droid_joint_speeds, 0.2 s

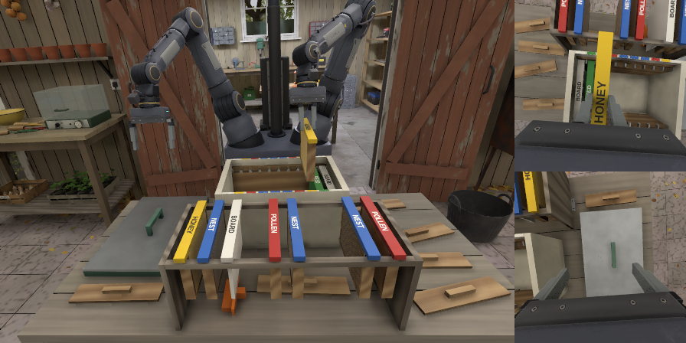R joints 15 4 -11 106 -13 48 -22, 406 -409 343, 26 0 -97, 0 -100 0, 110. L joints -24 7 12 120 -37 54 55, 373 93 377, 34 0 -94, 0 -100 0, 25. Torso joints 557. Base. Camera 1251 -23 639, -90 -6 -43, -4 100 -5

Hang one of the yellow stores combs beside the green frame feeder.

[0.00, -0.01, 0.00, 0.00, 0.00, 0.00, 0.00, 0.00, 0.00, 0.00, 0.00, 0.00, 0.00, 0.00, 0.00, 1.00, 0.000, 0.000, 0.000, 0.00]
